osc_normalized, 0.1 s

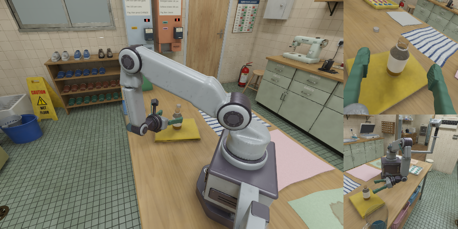R 326 -172 143, -8 -95 -31, -100 9 0, 100. Camera 40 381 566, 37 -75 -55, -89 -45 0

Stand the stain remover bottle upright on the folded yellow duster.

[0.005, 0.036, 0.077, 0.000, 0.000, 0.000, -0.99]
